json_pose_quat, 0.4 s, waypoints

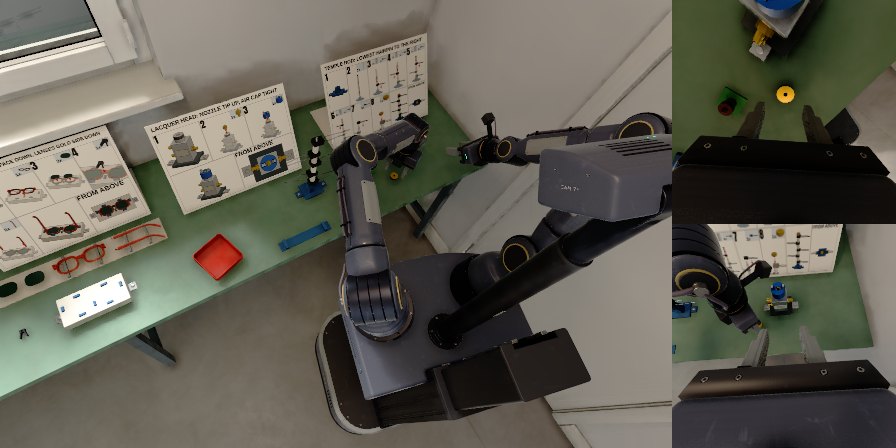R 472 -223 972, 65 16 -75, 25 -97 0, 41. L 542 -98 782, -1 0 -100, -71 -71 0, 50. Base. Camera -143 440 1949, 40 -21 -89, -26 -96 11
{"right": {"position": [0.472, -0.223, 0.972], "rotation": [0.042, -0.927, -0.117, -0.353], "gripper": 0.041}, "left": {"position": [0.542, -0.098, 0.782], "rotation": [0.001, -0.924, 0.382, 0.004], "gripper": 0.050}, "base": [0.000, 0.000, 0.000]}

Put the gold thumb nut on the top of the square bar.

{"right": {"position": [0.469, -0.233, 0.966], "rotation": [0.037, -0.929, -0.099, -0.355]}, "left": {"position": [0.543, -0.098, 0.782], "rotation": [0.001, -0.925, 0.381, 0.000]}}
